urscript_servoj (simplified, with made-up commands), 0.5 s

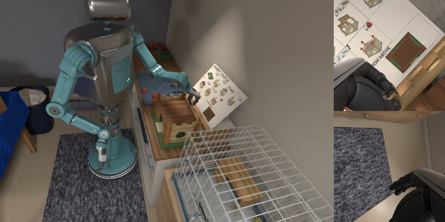R joints -22 22 -16 94 -15 -76 52, 156 -361 732, -53 -18 -83, 74 -57 -35, 96, tips 15 -12 123, 21 106 124, 4 106 125. L joints 44 1 -31 80 -14 -97 55, 578 152 1044, 2 6 -100, -83 -55 -5, 0, tips 16 -38 124, 21 -54 125, 4 -53 125. Torso joints 449. Base. Camera 678 -838 1774, -20 73 -65, 91 38 15
right: servoj([-0.3769, 0.3891, -0.2846, 1.6426, -0.2626, -1.3188, 0.9157])
right: rq_move(0)
right: set_thumb([0.015, -0.012, 0.123])
right: set_index([0.021, 0.106, 0.124])
right: set_middle([0.004, 0.106, 0.125])
left: servoj([0.7648, 0.0229, -0.5368, 1.4016, -0.2477, -1.6945, 0.9673])
left: rq_move(254)
left: set_thumb([0.016, -0.038, 0.124])
left: set_index([0.021, -0.054, 0.125])
left: set_middle([0.004, -0.053, 0.125])
set_torso([0.449])
set_base([0.000, 0.000, 0.0000])

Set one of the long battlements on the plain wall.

left: servoj([0.7526, 0.0229, -0.5393, 1.3870, -0.2517, -1.6705, 0.9775])
left: rq_move(255)
left: set_thumb([0.017, -0.057, 0.117])
left: set_index([0.020, -0.044, 0.121])
left: set_middle([0.005, -0.046, 0.122])
set_base([0.000, 0.000, 0.0001])
